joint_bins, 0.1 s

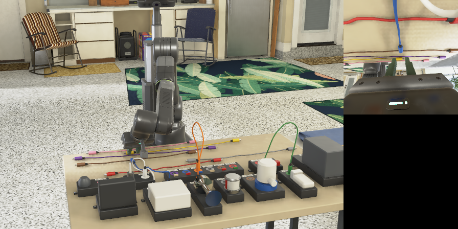R joints 17 49 69 -16 103 -21, 458 -252 53, -68 -6 -73, 10 -100 -1, 24. Torso joints 328. Base. Camera 2094 -545 710, -92 25 -30, 27 96 -1

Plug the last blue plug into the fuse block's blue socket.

128 128 129 128 127 128 55 128 128 128 128
